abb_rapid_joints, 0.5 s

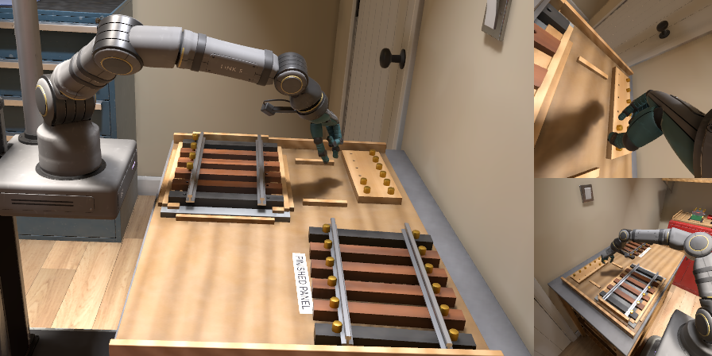R joints 54 51 62 76 -22 42 -62, 619 -87 95, 24 -19 -95, 62 78 0, 15, tips 12 20 104, 13 59 105, 5 36 62. Torso joints 464. Base. Camera 421 -1274 578, 5 91 -41, 100 -3 6
MoveAbsJ [54.2,50.8,61.8,76.2,-22.3,42.2,-62.3], vmax, fine, tool0;
g_MoveTo 14.7;
Set_thumb [12.2,20.1,103.8];
Set_index [13.1,58.8,105.3];
Set_middle [5.0,36.1,62.5];
Set_torso [463.9];
Set_base [0.0,0.0,0.0];

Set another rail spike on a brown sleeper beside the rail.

MoveAbsJ [34.2,62.9,50.1,50.7,-27.0,43.0,-54.7], vmax, fine, tool0;
Set_thumb [12.4,20.0,103.8];
Set_index [13.1,58.2,105.4];
Set_middle [5.2,36.0,62.2];
Set_base [0.0,0.1,0.0];
